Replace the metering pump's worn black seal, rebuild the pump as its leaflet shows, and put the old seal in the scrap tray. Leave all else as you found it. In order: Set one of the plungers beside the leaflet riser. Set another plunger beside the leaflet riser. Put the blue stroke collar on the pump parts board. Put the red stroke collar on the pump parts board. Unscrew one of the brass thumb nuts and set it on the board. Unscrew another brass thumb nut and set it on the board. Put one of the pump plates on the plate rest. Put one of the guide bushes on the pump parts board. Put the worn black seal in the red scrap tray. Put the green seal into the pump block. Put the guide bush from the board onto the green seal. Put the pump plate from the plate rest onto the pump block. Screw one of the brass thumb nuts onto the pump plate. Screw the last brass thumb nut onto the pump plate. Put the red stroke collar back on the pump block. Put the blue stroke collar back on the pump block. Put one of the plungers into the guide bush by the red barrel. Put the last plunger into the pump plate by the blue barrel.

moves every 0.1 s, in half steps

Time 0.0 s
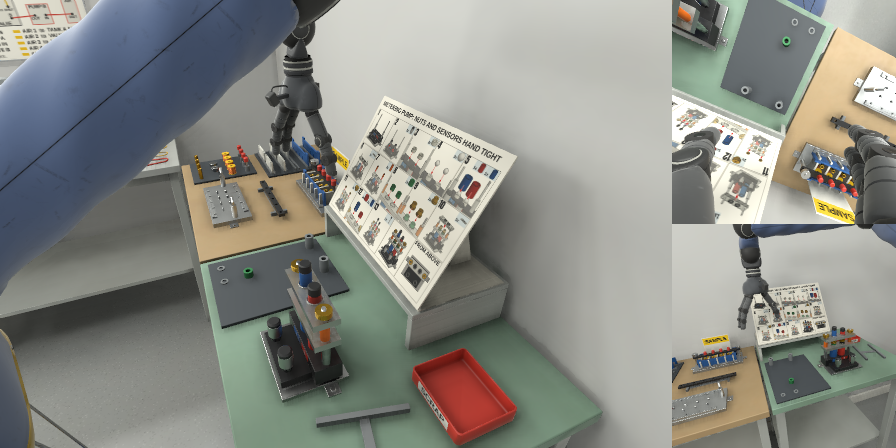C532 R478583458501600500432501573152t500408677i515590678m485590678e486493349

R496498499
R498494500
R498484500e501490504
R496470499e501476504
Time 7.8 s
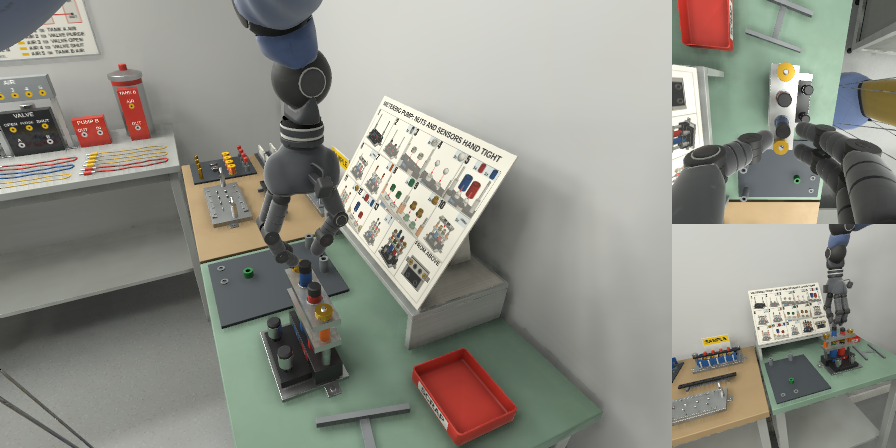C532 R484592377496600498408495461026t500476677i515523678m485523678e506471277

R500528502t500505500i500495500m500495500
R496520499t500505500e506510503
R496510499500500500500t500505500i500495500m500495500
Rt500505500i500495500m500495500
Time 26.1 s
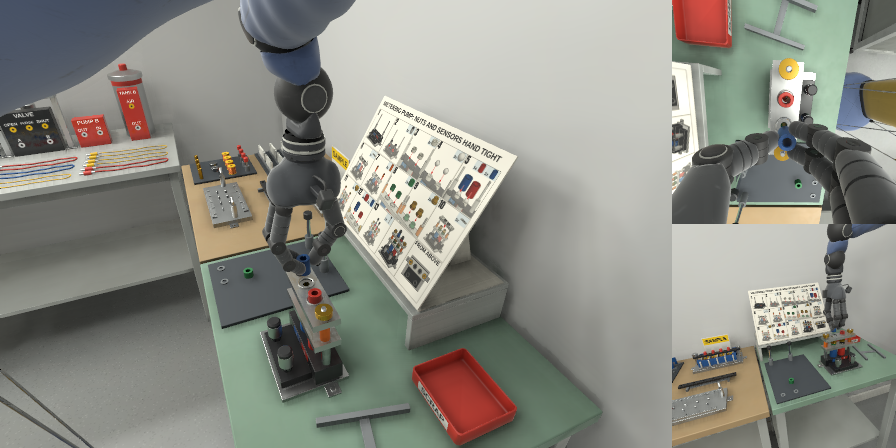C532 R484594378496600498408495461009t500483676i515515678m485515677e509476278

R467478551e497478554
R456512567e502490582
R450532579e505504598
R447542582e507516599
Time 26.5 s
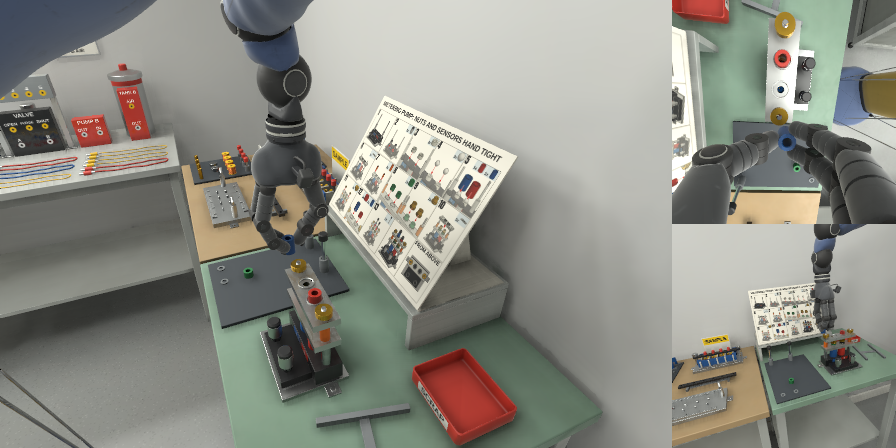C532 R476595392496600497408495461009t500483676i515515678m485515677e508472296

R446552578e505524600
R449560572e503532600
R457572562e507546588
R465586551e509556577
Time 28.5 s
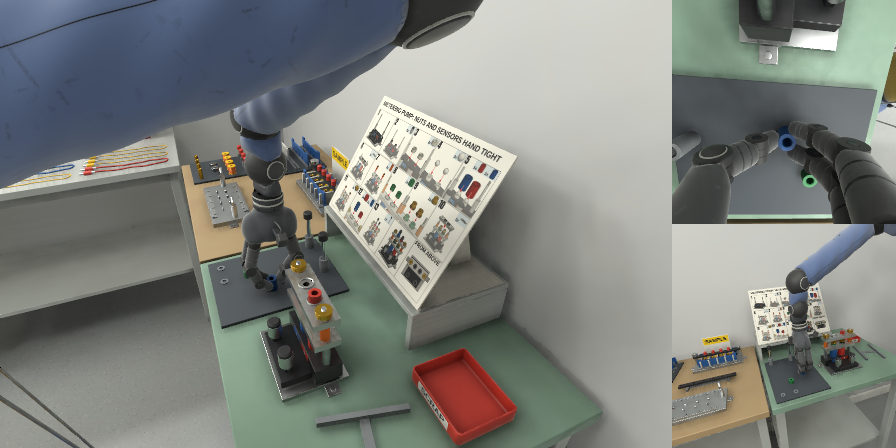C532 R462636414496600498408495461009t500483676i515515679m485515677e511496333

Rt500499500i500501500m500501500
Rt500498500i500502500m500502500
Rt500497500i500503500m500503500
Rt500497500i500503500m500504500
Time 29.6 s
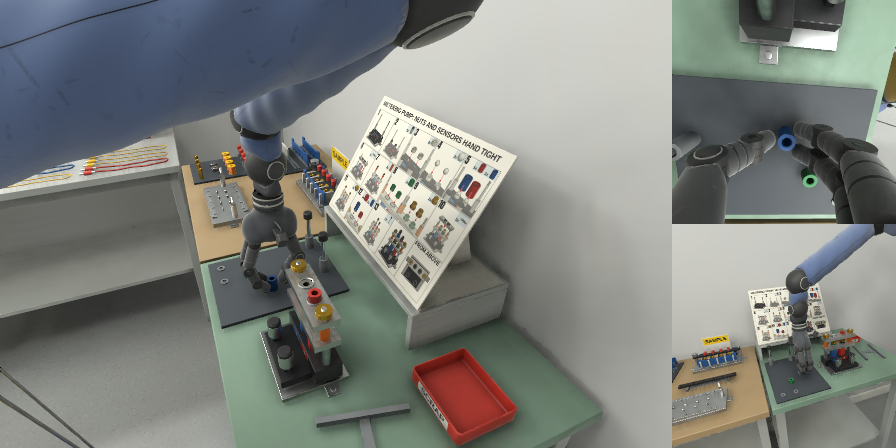C532 R462636414496600498408495461020t500478677i515521678m485520678e511496333

R498494500t500497500i500502499m500503500
R498478500i500503500
R498456500
R501430494e495456473
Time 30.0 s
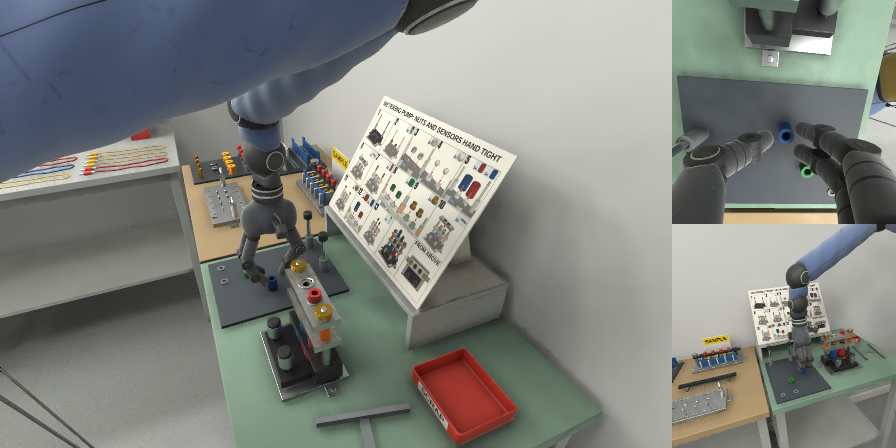C532 R462630414496600498408495461026t500475677i515523678m485523678e511493332

R504412487e493444460
R510404477e493444446
R518408465e496450430
R529416450e498458416
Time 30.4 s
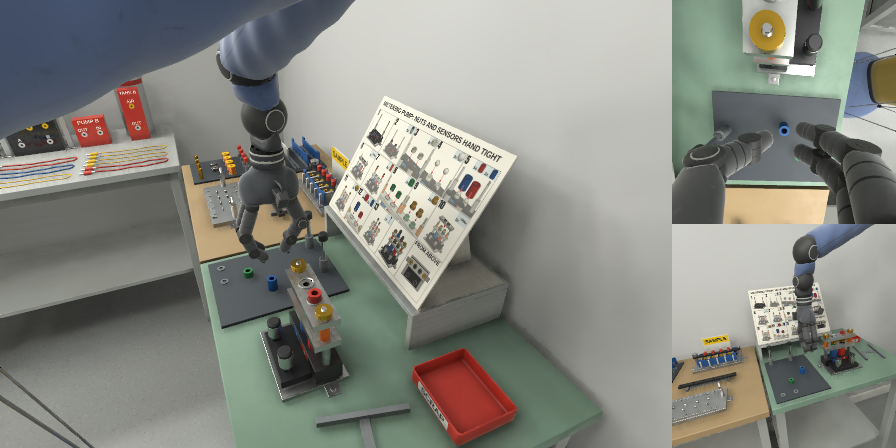C532 R466610407496600499408496461026t500475677i515523678m485523678e509480319

R533426437e500468407
R539440428e501480399
R544452422e502492395
R547462419e500498394
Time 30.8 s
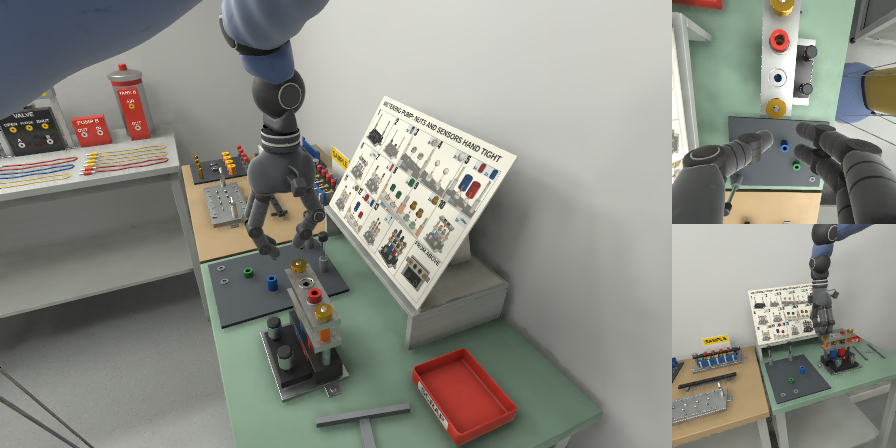C532 R476597391496600499408496461026t500475677i515523678m485523678e509474297

R547466417e496500394
R545468416e494506395
R544472420e491510401
R536486433e493516422
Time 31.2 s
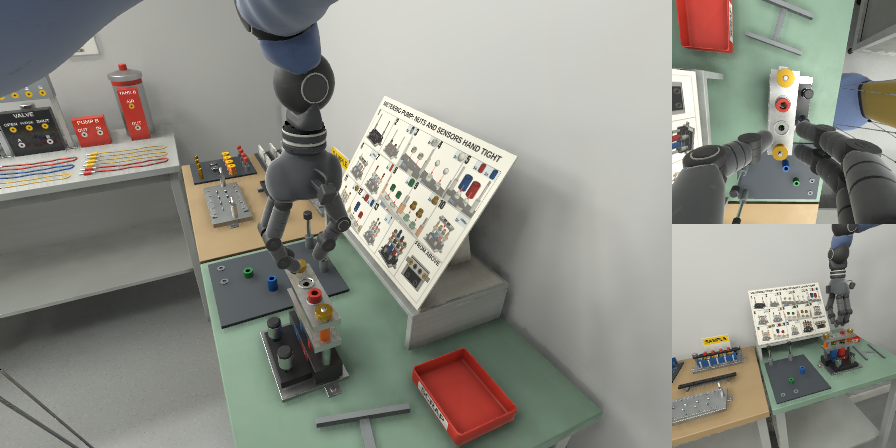C532 R486591373495600499408495461026t500475677i515523678m485523678e507475273

R527502450e497518447
R515522472
R504530489
R498520498
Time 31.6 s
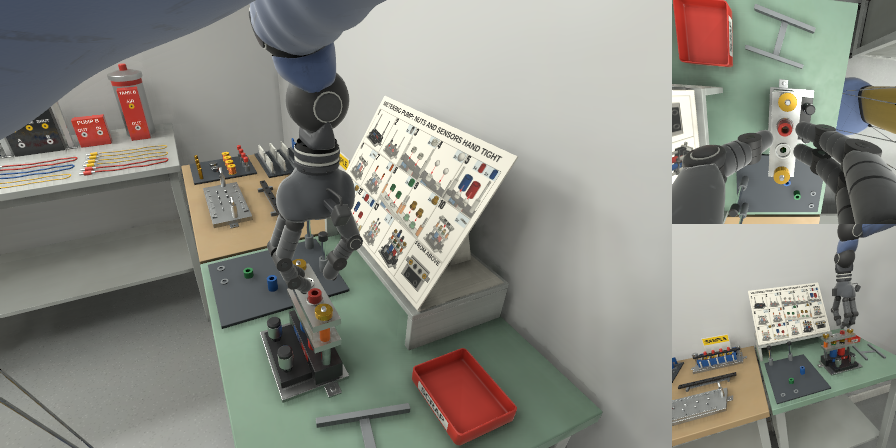C532 R489596367495600498408495461026t500475677i515523678m485523678e508479266

hold
hold
hold
R498512500
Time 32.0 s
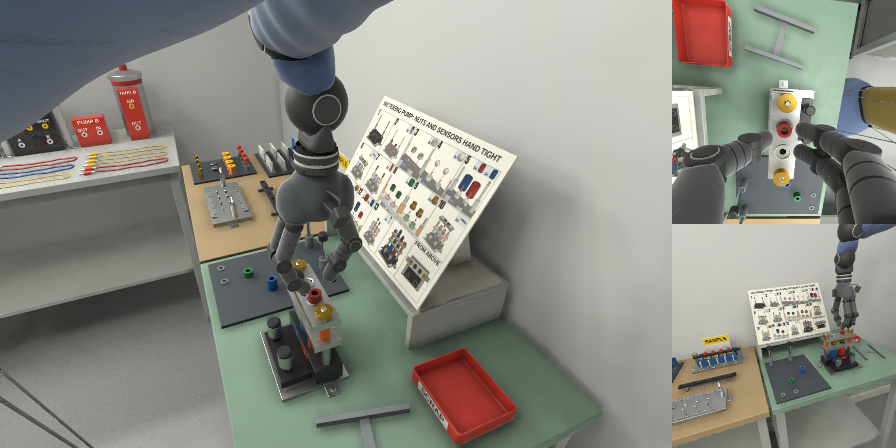C532 R489597367496600498408495461026t500475677i515523678m485523678e508479266

R498526500t500504500i500496500m500497500
R498530500t500505500m500496500
R496526499t500505500i500495500
R496514499t500505500i500495500m500496500
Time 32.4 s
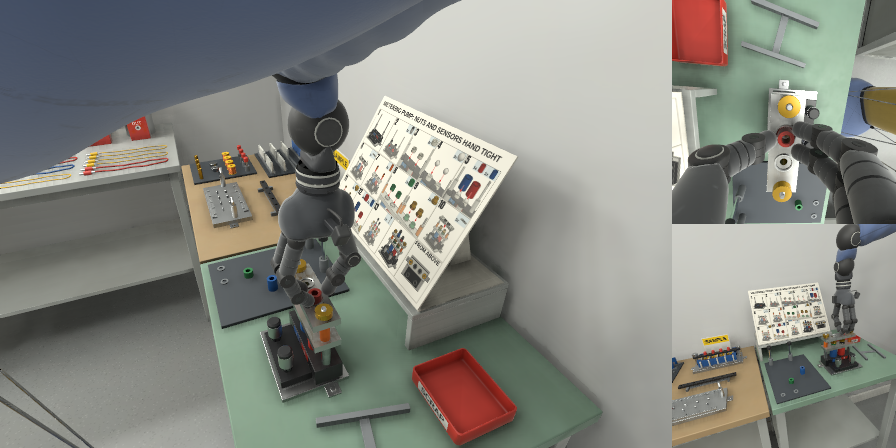C532 R489604367495600498408495461017t500480677i515519678m485520678e510483267

Rt500505500i500495500m500496500
Rt500505500i500495500m500496500
Rt500500499i500501500m500496500
Rt500502499i500498499m500499500
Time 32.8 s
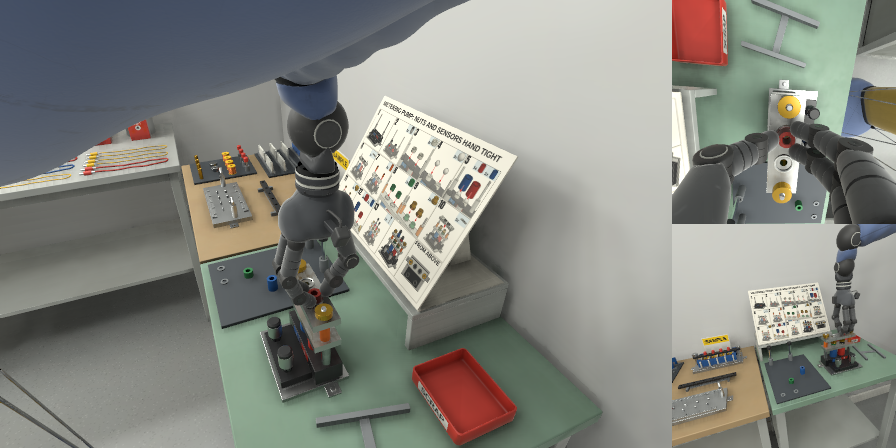C532 R489604367496600498408495461012t500482677i515517679m485517678e510483267

Rt500506497i500495498m500497498
R496494501t500508497i500494498m500497498
R496478501t500506498i500495499
R496460501t500506498i500495498m500496499e492484490
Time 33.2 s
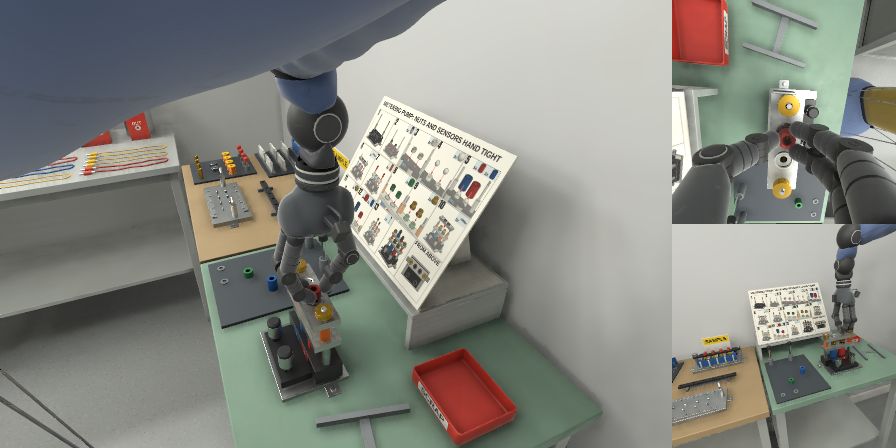C532 R489601367496600498408495461011t500484676i515516678m485517677e509482267

R486448508t500506498e488472498
R475446518
R459466536t500507498i500495498
R443494549i500494498m500495498
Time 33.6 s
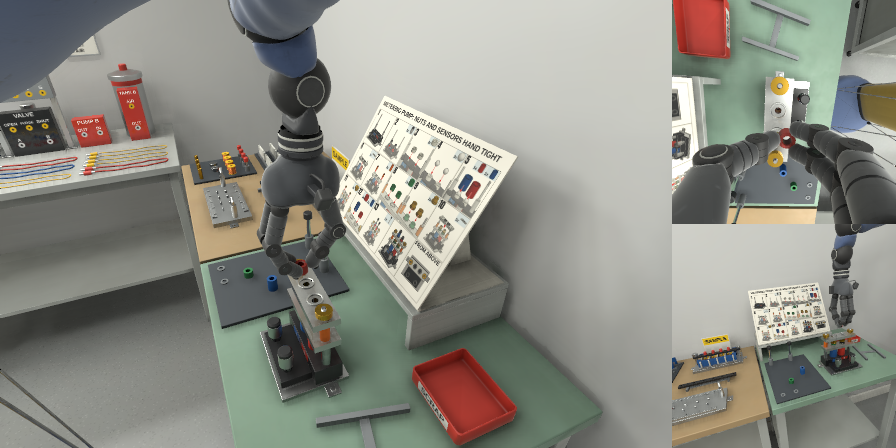C532 R483592373496600498408496461010t500484676i515516678m485517678e507476271

R433514559t500508497m500494498e506488580
R428524563i500493498e507492588
R424528562t500509497e507500590
R422528562e504506592
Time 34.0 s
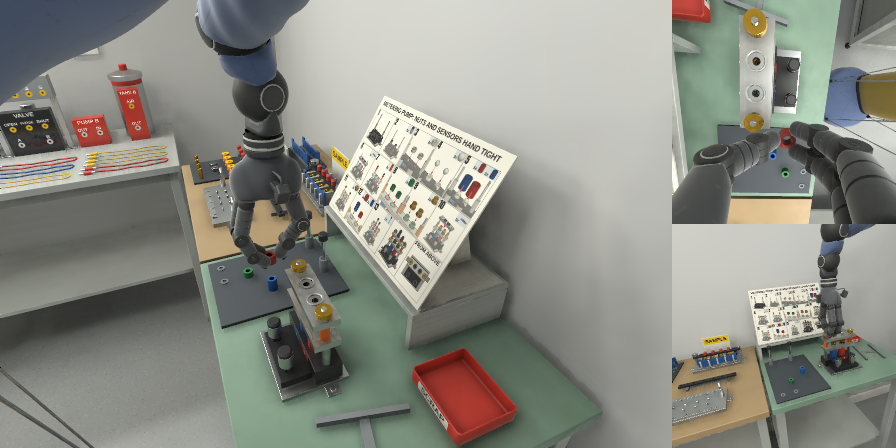C532 R467598387496600497408495461010t500484676i515516678m485517678e508473292

R424530562e502510594
R426532562e500514595
R429540559e500522595
R434552554e500534593
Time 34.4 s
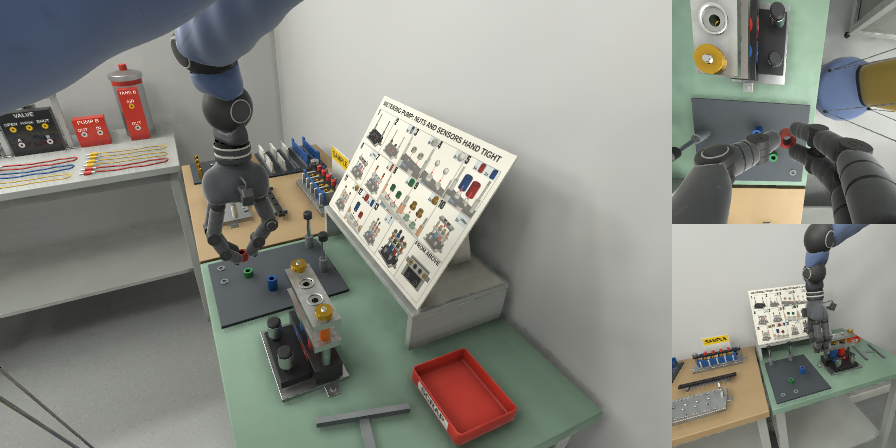C532 R453606398496600497408496461010t500484676i515516678m485517678e508474316

R445568545e504546584
R457580537e505556576
R472584524e508564558
R483582513e512564539
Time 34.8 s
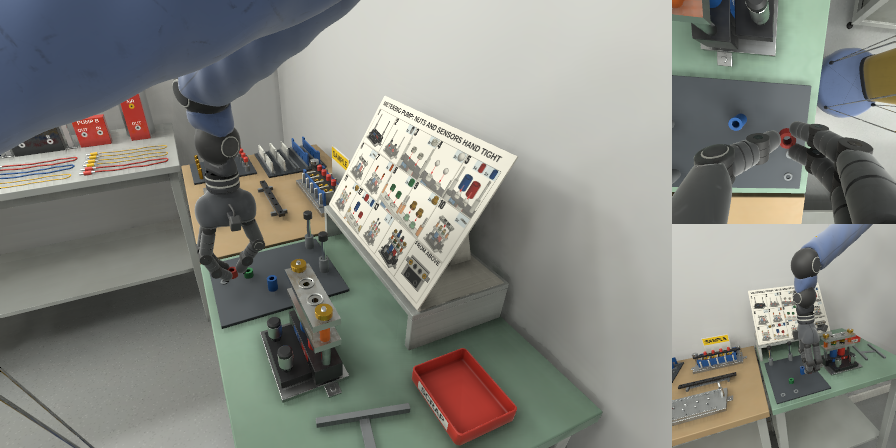C532 R444625407496600497408495461010t500484676i515516678m485517678e507485335

R491564505
R496542499
R498520498
hold
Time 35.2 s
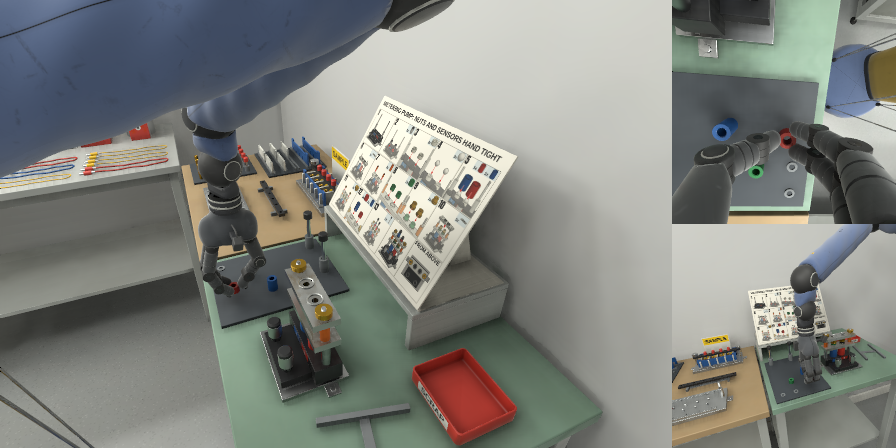C532 R443634407496600498408495461010t500484676i515516678m485517678e509493339

hold
hold
R498508502
R500518502
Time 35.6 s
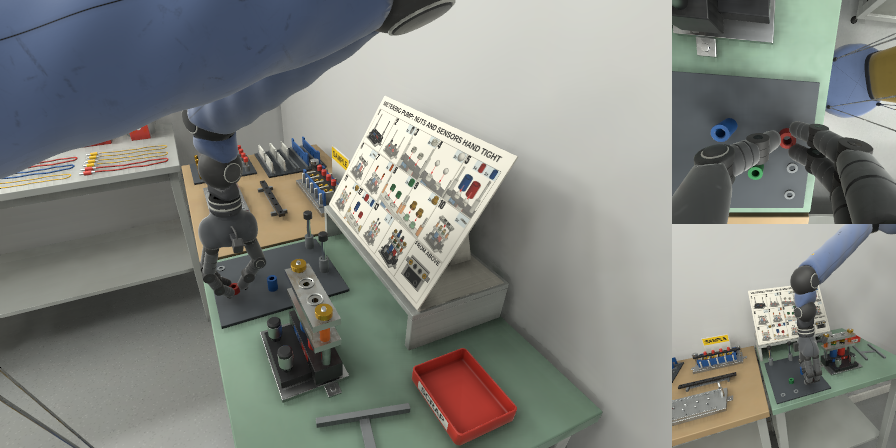C532 R443635407496600498408495461010t500484676i515516678m485517678e509494339

R500518502
R498514500
R496508499
hold
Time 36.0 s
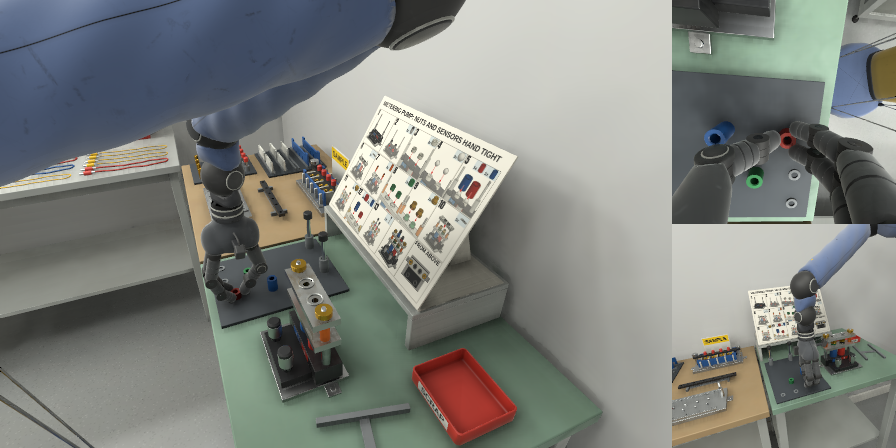C532 R443638408496600498408495461010t500484676i515516678m485517678e509497340

hold
Rt500506497i500494498m500495498
Rt500502499i500498499m500498499
Rt500499500i500501500m500501500
Rt500498500i500502500m500502500
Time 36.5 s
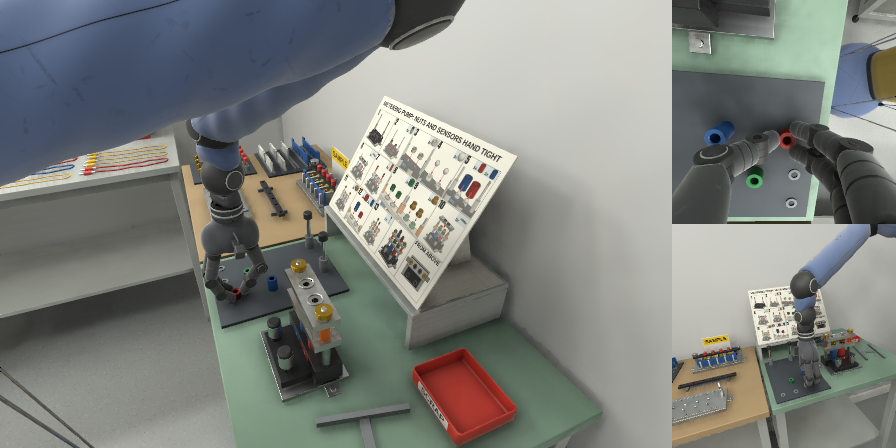C532 R443638408496600498408495461011t500483677i515517678m485517678e509497340

Rt500497500i500503500m500504500
Rt500497500i500504500
Ri500503500m500503500
Rt500497500m500500501
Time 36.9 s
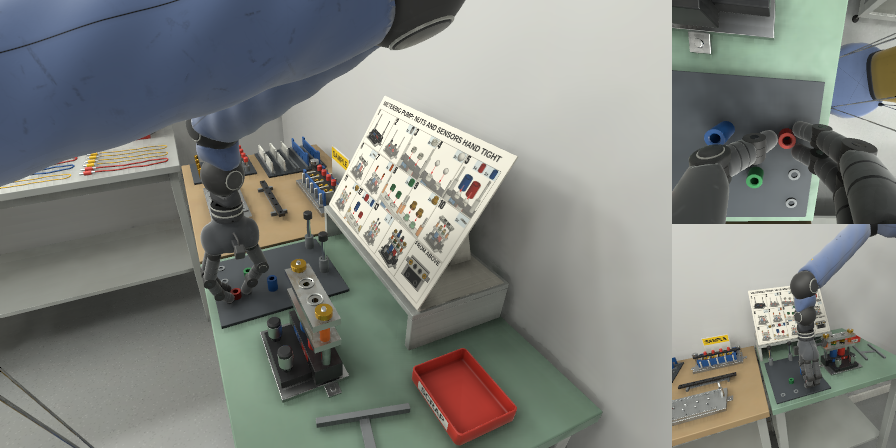C532 R443638408496600498408495461019t500480677i515521678m485521678e510497340

Rm500499500
Rm500499500
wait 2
R498478500500502500500t500494500i500506500m500506500
R500454498500506500500e497468479
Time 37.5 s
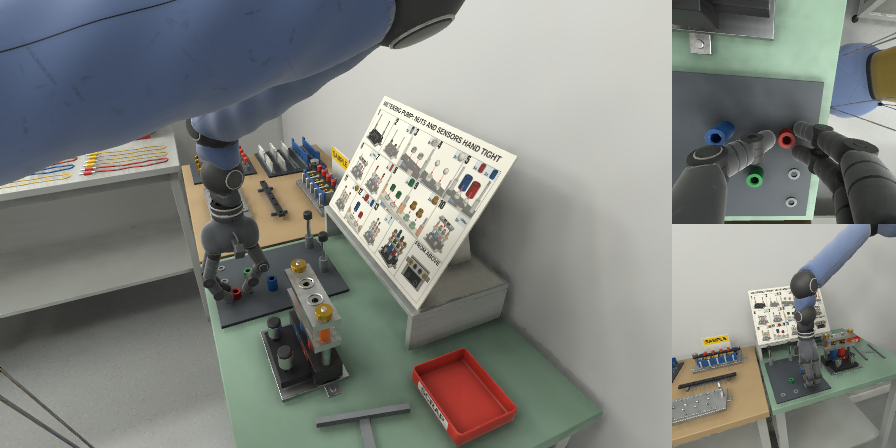C532 R443638408496600498408495461021t500478677i515521678m485521678e509496339

R509432493498524500500e498454463
R518418489498544498500e501452447
R530420481496568497500e505460434
R539432476494588497500e511472427
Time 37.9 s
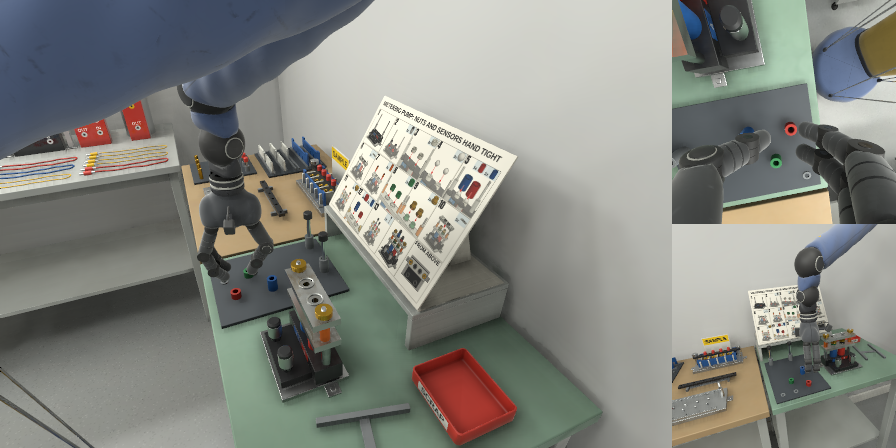C532 R447622405496600499401496485032t500472677i515527678m485526678e509485329

R543446475494596497500e510486431
R543458475494598497500e511494435
R543466475496598497500e509496437
R543466475496598497500e507496438
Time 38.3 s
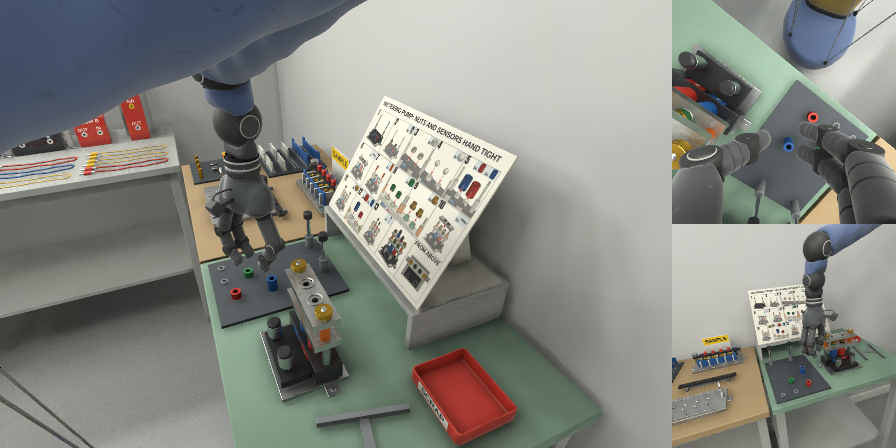C532 R458611399497600499423498563032t500472677i515527678m485526678e511482314

R541466473496598497500e507500438
R543468473496598497500e506502440
R543468475496598497500e506502442
R543468475498598498500e501502445
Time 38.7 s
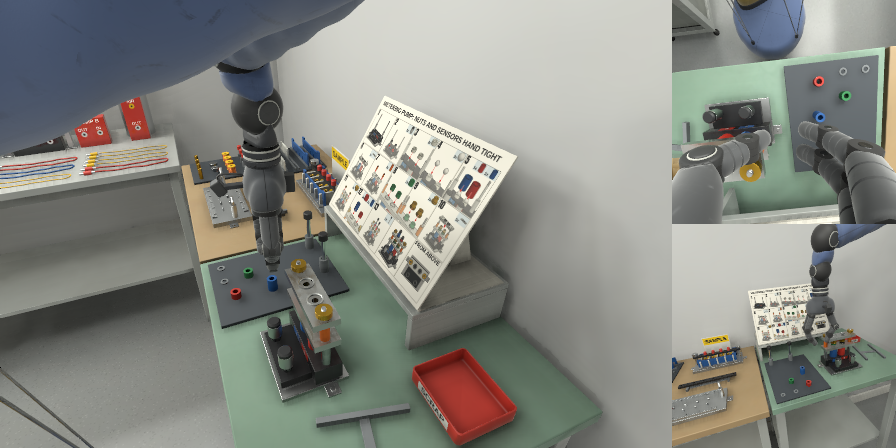C532 R467605394498600500478500598032t500472677i515527678m485526678e512482300

R543468473498598498500e499502445
R541468475498596498500e501504445
R534470478498582498500e500506455
R525478482498566498500e500506464
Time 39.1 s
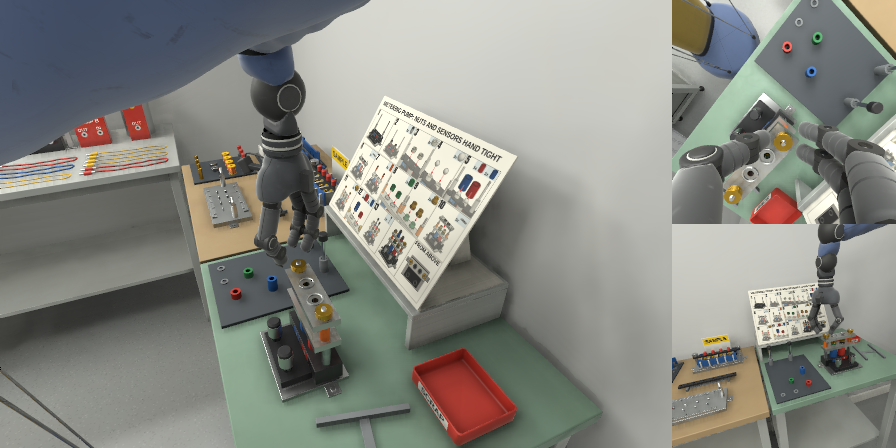C532 R478597387499600500555500583032t500472677i515527678m485526678e512482289

R514488490498538498500e501504480
hold
R498496502500500500500
R496498501
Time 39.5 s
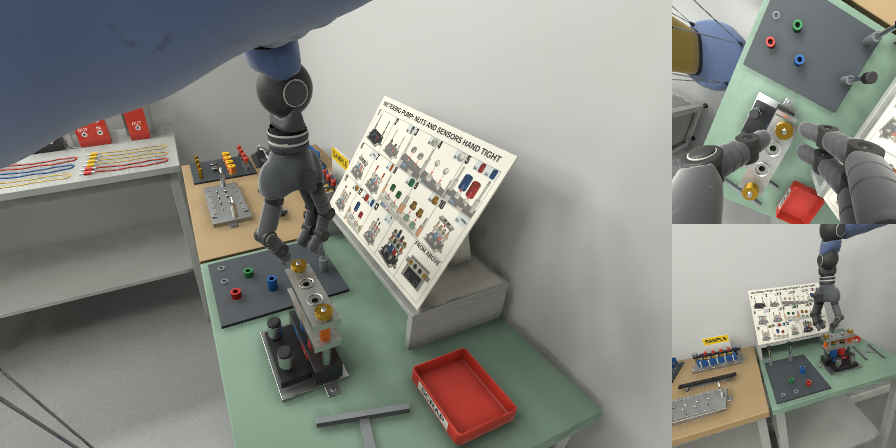C532 R480596386500600500569500573032t500472677i515527678m485526678e512482286

R496500499
R498512500
R498524502t500504500i500495500m500496500
R496530501t500505500m500495500
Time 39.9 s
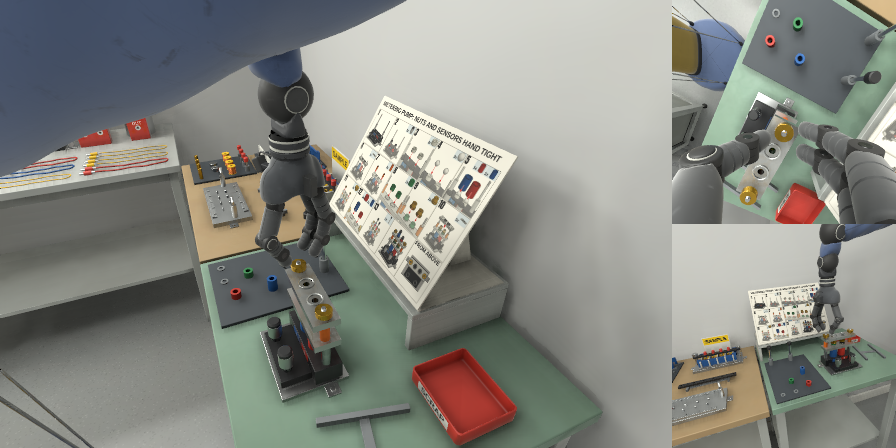C532 R480599386500600500568500573031t500473677i515526678m485526678e513484287

R496526499t500505500i500495500
R498514500t500505500i500495500m500495500
Rt500501500i500495500m500495500
Ri500495500m500495500
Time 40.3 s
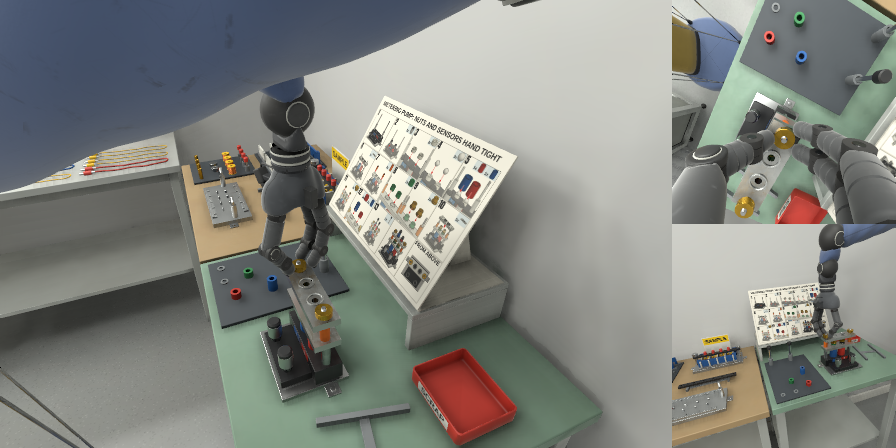C532 R480603386499600500568500573021t500477677i515520678m485520678e514486288

Ri500494500m500495500
Ri500494500m500499500
Rt500504499i500498499m500498499
R496498499500494500500t500512496i500494497m500493497
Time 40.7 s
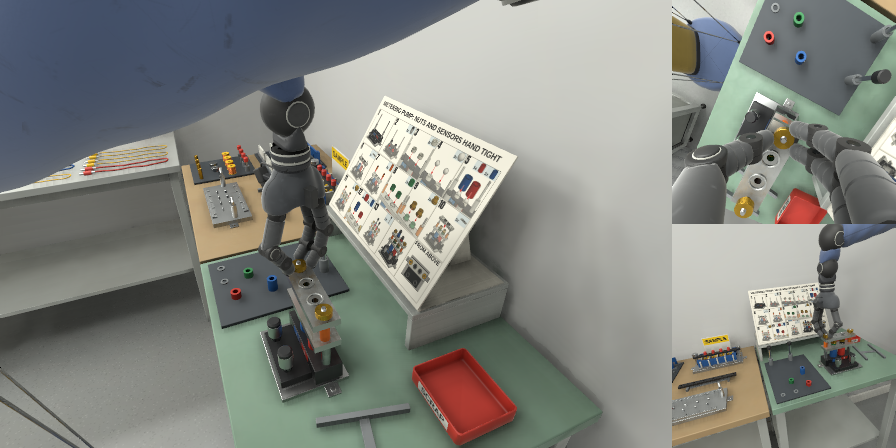C532 R480603386499600500568500574018t500476677i515516679m485517678e514486288

R496498499500470500500t500519493i500489495m500488495e498496500
R496498499500444498500t500515494i500491496m500490496
R498498502500424498500t500514495i500489496m500489497
R498498502500412500500t500516494i500488495m500488496e498496498
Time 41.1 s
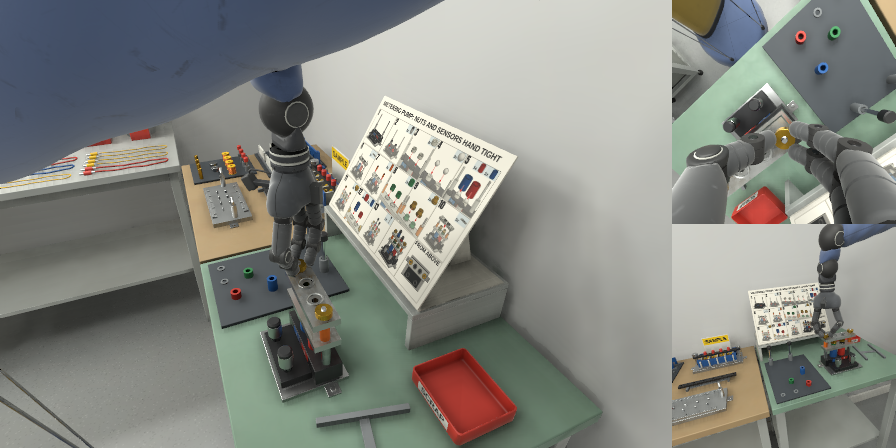C532 R480603386500600500527500596015t500479676i515515678m485516678e513485289

R498498502502406500500t500518493i500487495m500486495
R496498501502406500500i500486494e497494495
R496498501500406498500
R496498501500406498500e498494500
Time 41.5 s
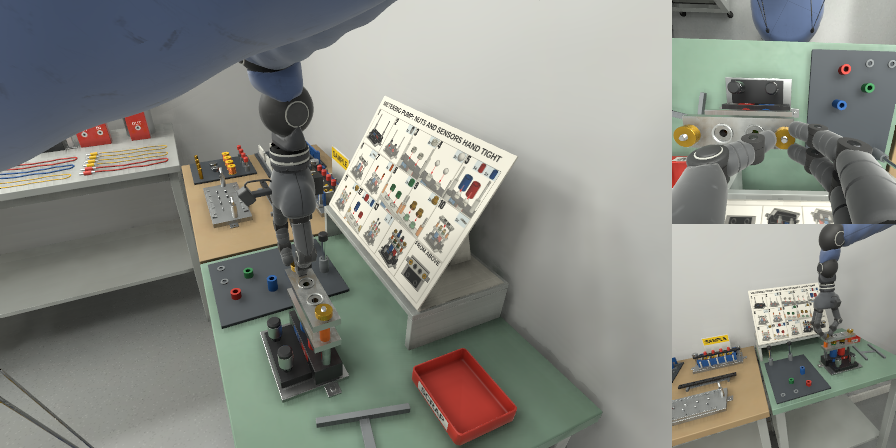C532 R480603386500600500456500590014t500479676i515515677m485516678e512482289

R496498501500406500500
R496498501502406500500e499496496
R496498501502406500500
R496498501502408500500e496494497
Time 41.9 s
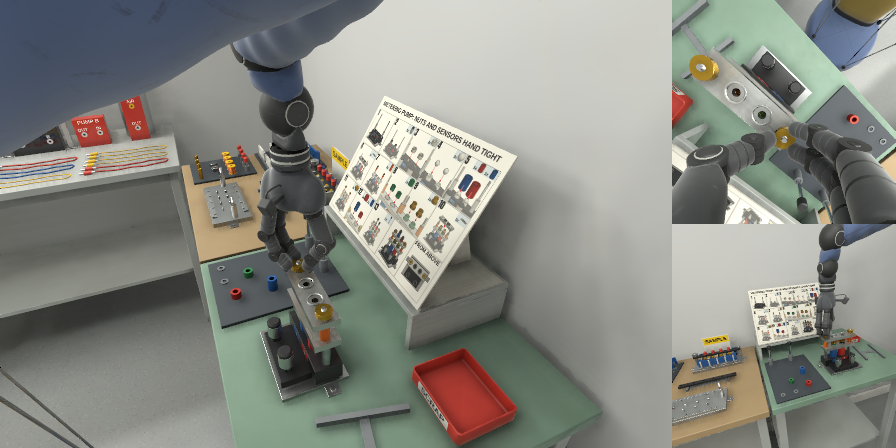C532 R480603386500600500408500539014t500479676i515515677m485515678e512480289

R496500501500408500500
R496500501500406498500
R496500501502406500500e499498496
R496500499502406500500
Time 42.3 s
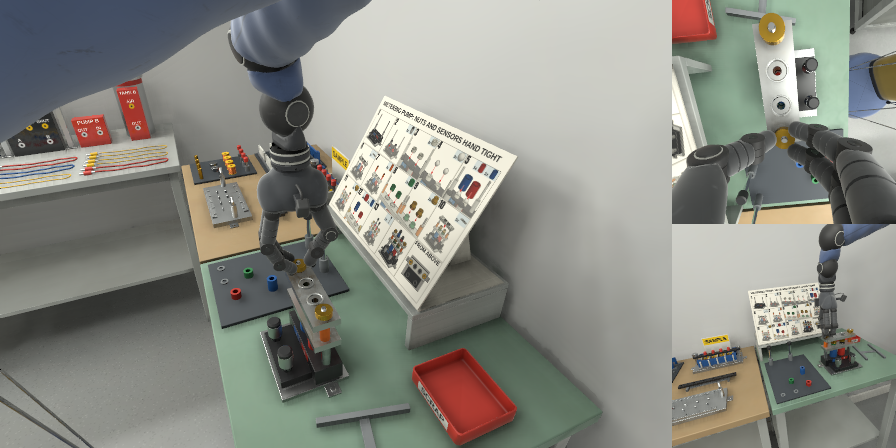C532 R480603386500600500405500468014t500479676i515515677m485515678e511478290

R496500499502406500500e496494497
R496500501500406500500
R496500501500406498500
R496500499502406500500e499500494
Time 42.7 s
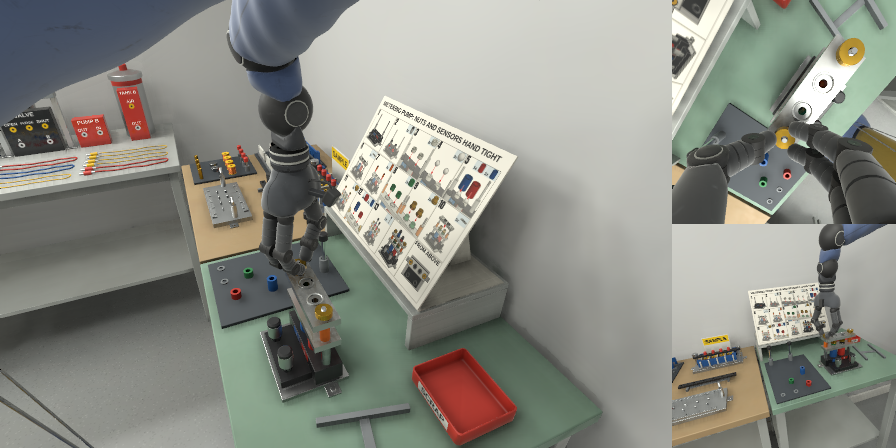C532 R480603386500600500450500413014t500479676i515515677m485515678e510476290

R496500499502408500500
R496500499500406500500e498494500
R496500499500406500500
R496500501500406500500e498494500
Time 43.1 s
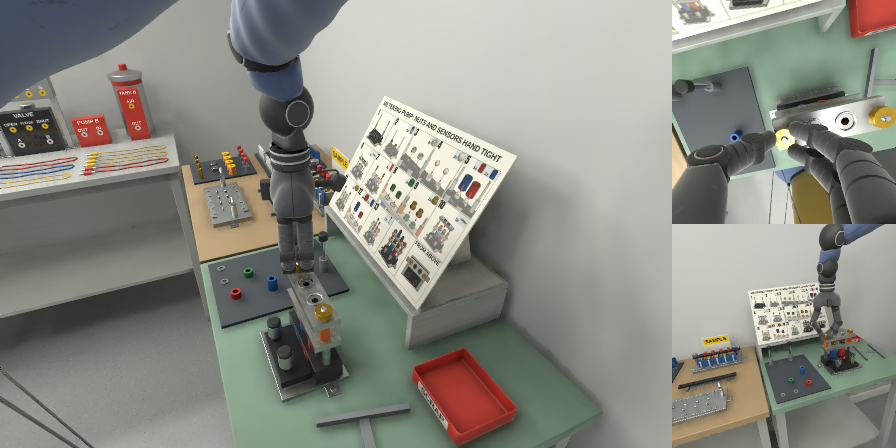C532 R480603386500600500520500402014t500479676i515515677m485515678e509474291

R496500499500406500500
R496500499502406498500e496494499
R496500499502406500500
R496500499500406500500
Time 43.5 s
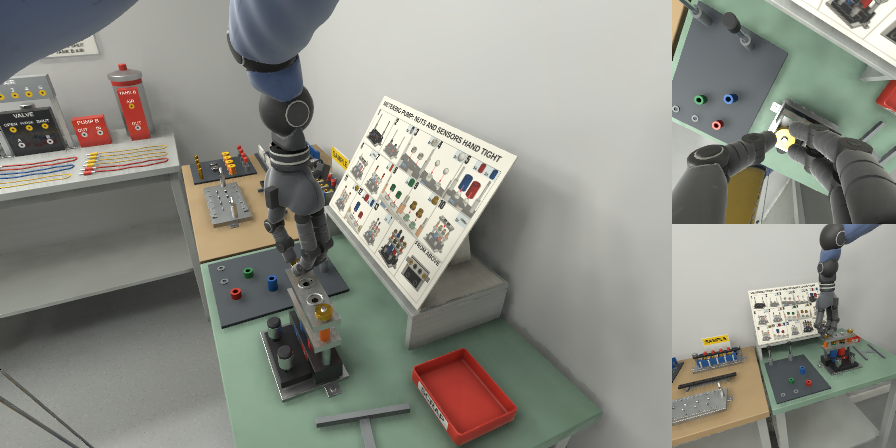C532 R480603386500600500580501440013t500480676i515515677m485516678e508471291

R496500499500408498500e495492503
R496500501500408498500
R496500501500410500500t500512495i500491497m500491496
R498502502500420500500t500503499i500498499m500498499e514528490
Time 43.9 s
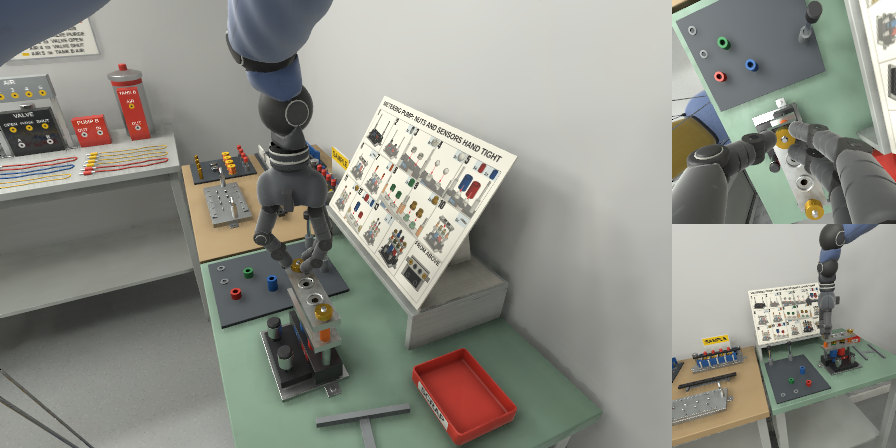C532 R480603386500600500600500504014t500479676i515515678m485516678e507469292

R498502500500436500500t500499500i500501500m500501500
R498500500500466500500t500498500i500502500m500502500
Rt500497500i500503500m500503500
Rt500496500i500507500m500507500
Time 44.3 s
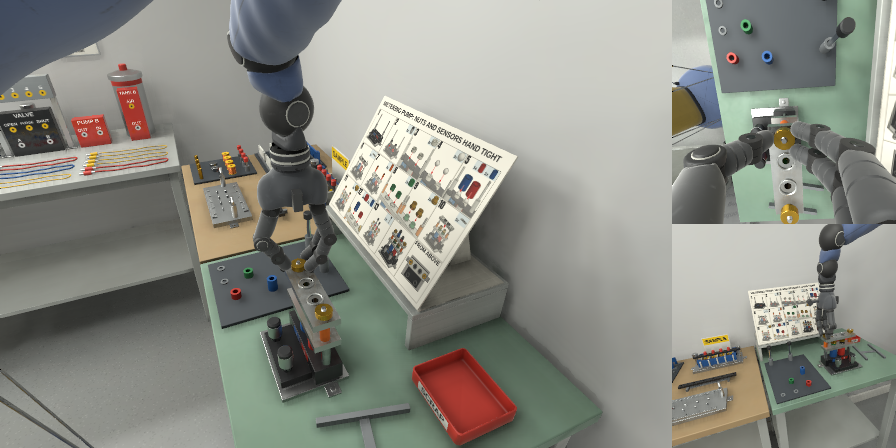C532 R480603386500600500596500526020t500476676i515518678m485519678e508472291

Rt500495500i500508500m500508500
Rt500497500i500506500m500505500
R496496499500524500500t500500501
R496492501500560500500t500501500
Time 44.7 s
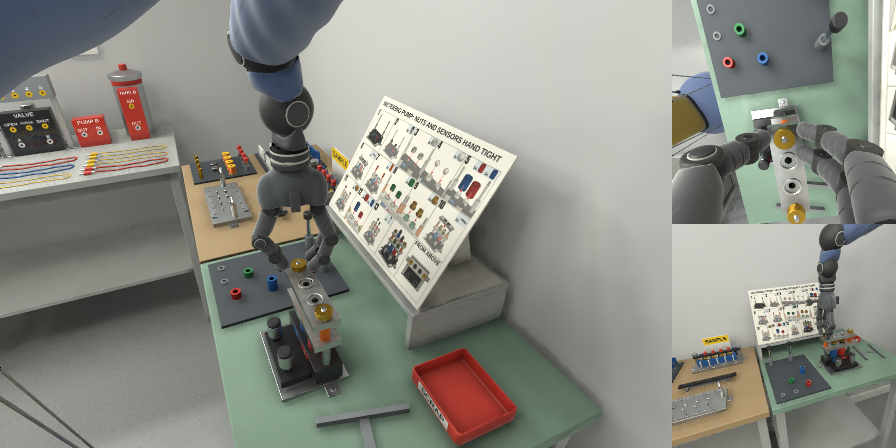C532 R480603386500600500599500513030t500473677i515525678m485525678e508473291

R498492502500582500500
R498496500500590500500e505512493
R496498499498592500500
R496496499498592500500
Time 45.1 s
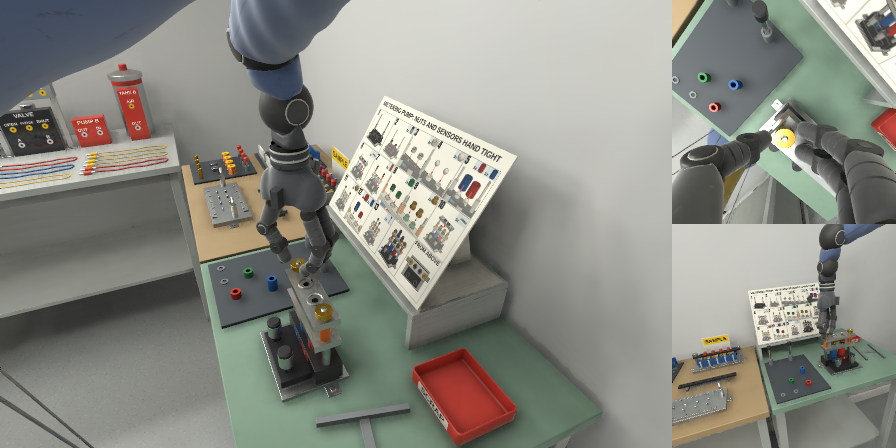C532 R480602386500600500589500454029t500473676i515525678m485525678e509475290

R498498500500592500500e506514491
R498498500500592500500
R496498499500590500500
R496498499498590500500e505514497
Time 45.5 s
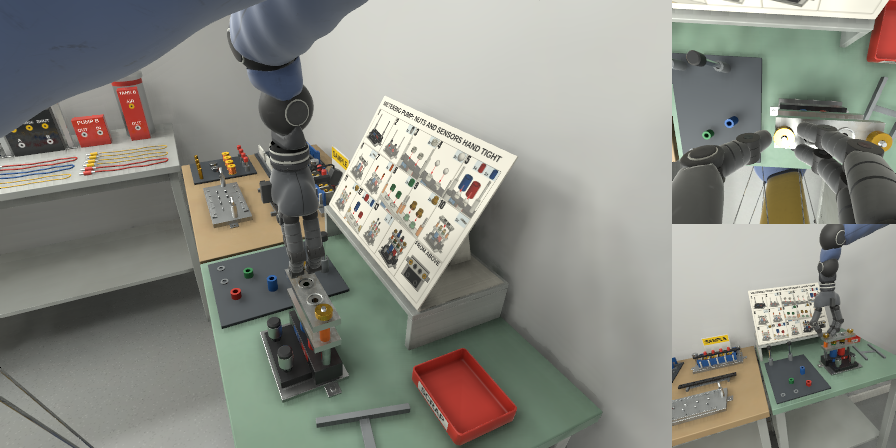C532 R480602386500600500530500404029t500473676i515525678m485525678e511478289

R498498502498592500500
R497496504500592500500e502510498
R496496499500590500500
R496496499498590500500
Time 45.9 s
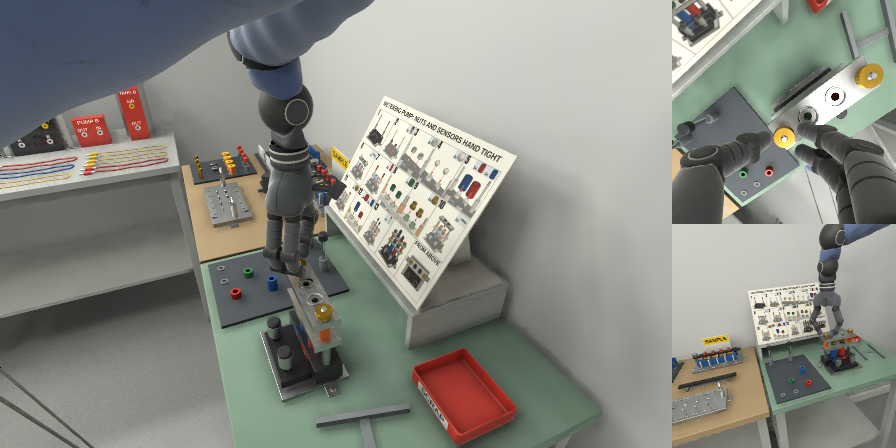C532 R480602386500600500469500405029t500473676i515525678m485525678e511479289

R498498500498592500500e505512497
R498500500500592500500
R496498501500592500500e505512495
R496496499498592500500
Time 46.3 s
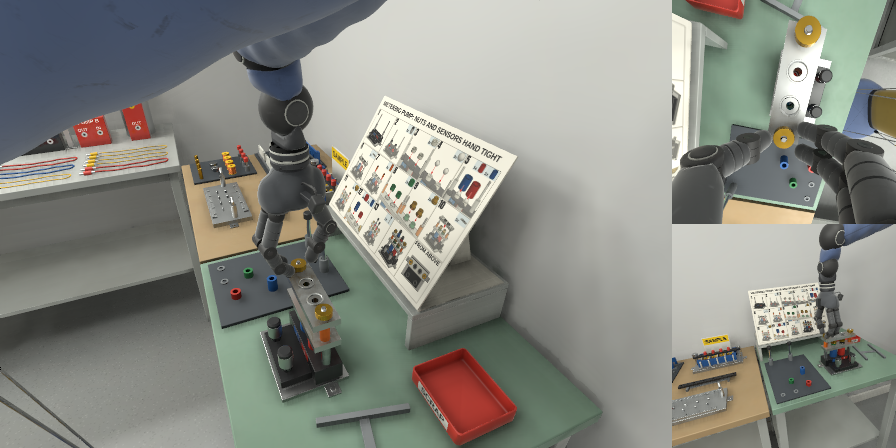C532 R480602386500600500414500448029t500473676i515525678m485525678e512481289

R496496501498590500500e504510499
R498498500500590500500
R498498500500592500500e506516491
R496498499500592500500
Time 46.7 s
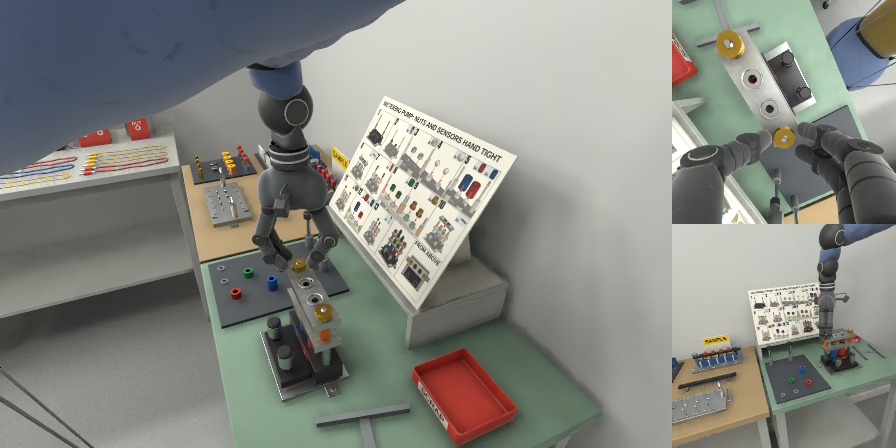C532 R480602386500600500403500525029t500473676i515525678m485525678e513483288

R496498501500592500500e503510496
R498498500498590502500
R498496500498590502500e503508496
R496500499500592500500
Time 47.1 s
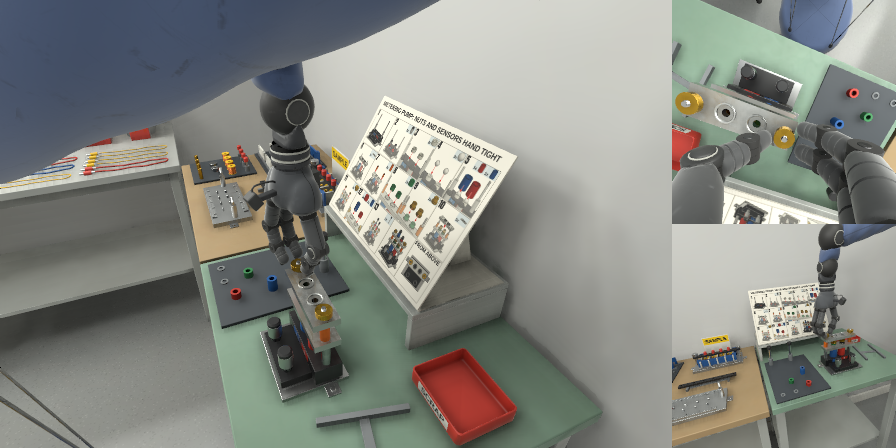C532 R480602386500600500435500576029t500473676i515525678m485525678e513485288

R496502501500592500500
R498502500500590500500t500505500i500496500m500495500e503512496
R498500500498588500500
R496496501500564500500
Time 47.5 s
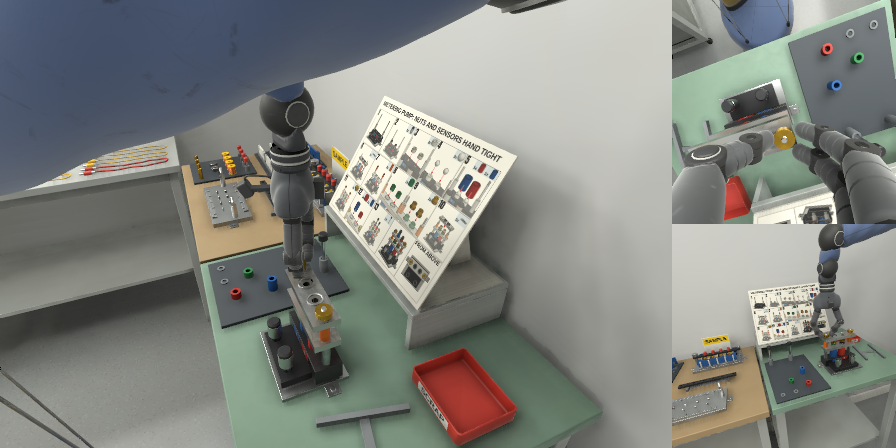C532 R480603386500600500505500600023t500477677i515522678m485521678e514487288

R496496501500528500500t500499500i500496500m500495500
Rt500499500i500496500m500495500
Ri500496500m500495500
Ri500496501m500499500
Ri500496501m500501500
